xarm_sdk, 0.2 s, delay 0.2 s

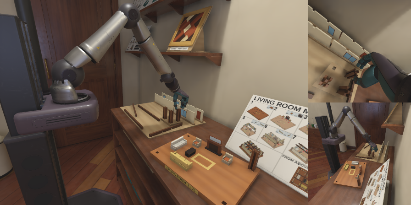R 657 32 123, 0 0 -100, 100 0 0, 32, tips 15 23 124, 23 70 126, 6 70 126, -10 40 66, -21 39 59. Base. Camera 71 -690 460, 46 83 -32, 88 -48 2
arm.set_servo_cartesian([656.9, 31.8, 123.4, -179.9, -0.1, 90.2])
arm.set_gripper_position(287)
arm.move_thumb(14.6, 22.9, 124.3)
arm.move_index(23.4, 70.5, 125.6)
arm.move_middle(6.5, 70.1, 125.5)
arm.move_ring(-9.7, 40.0, 66.1)
arm.move_little(-21.1, 39.2, 59.3)
base.move(0.0, 0.0, 0.0)

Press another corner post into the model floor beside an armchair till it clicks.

arm.set_servo_cartesian([656.3, 31.7, 98.3, -179.9, -0.1, 90.4])
arm.set_gripper_position(146)
arm.move_thumb(14.7, 30.3, 124.3)
arm.move_index(23.5, 60.2, 125.7)
arm.move_middle(6.5, 59.8, 125.6)
arm.move_ring(-9.8, 40.0, 66.2)
arm.move_little(-20.9, 39.3, 59.4)
base.move(0.0, 0.1, 0.0)
